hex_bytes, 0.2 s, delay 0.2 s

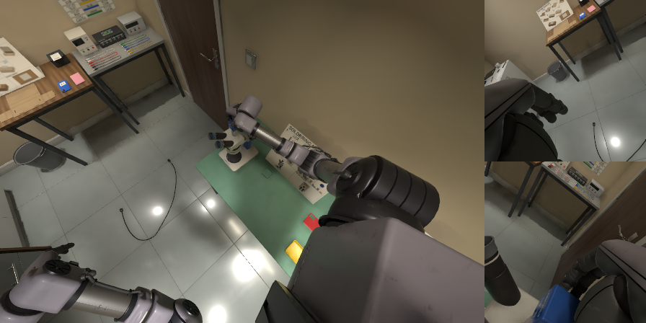R -42 688 522, 1 100 1, -60 0 80, 44, tips 14 17 124, 23 75 126, 5 76 126, -13 68 122, -33 69 110. L -482 571 -63, 0 100 0, 84 0 -54, 96, tips 15 12 123, 26 -105 124, 5 -106 125, -16 -106 122, -40 -102 103. Base. Head -57 66. Camera 1057, 0 91 41, 100 0 0

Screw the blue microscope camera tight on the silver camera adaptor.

7FE8007A580080080063480E80A8008008008008008008007FD84A8007F8822800800800800800800800000800800800800800800800800800800800800800800800800800800800800
